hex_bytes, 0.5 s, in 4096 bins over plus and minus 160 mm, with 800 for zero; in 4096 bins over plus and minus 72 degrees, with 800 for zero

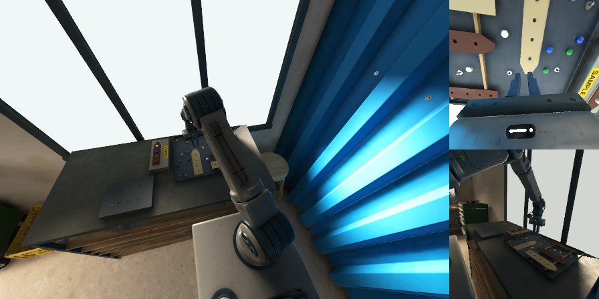R -179 690 618, 0 100 0, -91 -1 -42, 15. Base. Camera 770, 0 77 64, 100 0 0

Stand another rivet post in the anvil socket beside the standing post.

761630A408027F87F2DDE800800800
